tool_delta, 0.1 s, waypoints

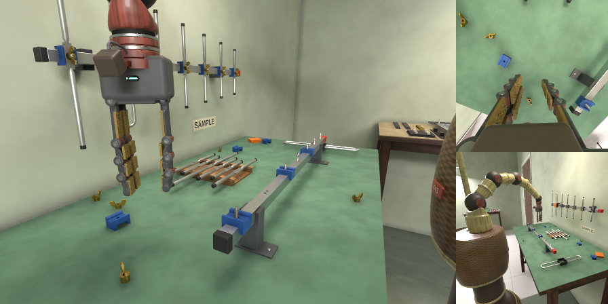R -126 139 367, 1 100 0, 100 -1 2, 42. Base. Camera 246, 0 26 97, 100 0 0

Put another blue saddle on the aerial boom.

R515471509502500527500 B501501500
